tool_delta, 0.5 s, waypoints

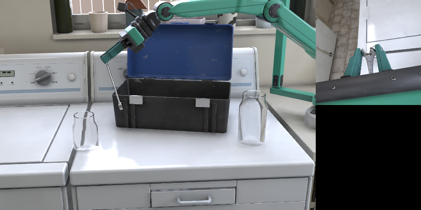R -159 266 1170, -79 58 -20, -18 9 98, 29. Camera 551, -1 33 94, 100 2 0

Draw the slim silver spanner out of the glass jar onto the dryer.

R398474471496449504472
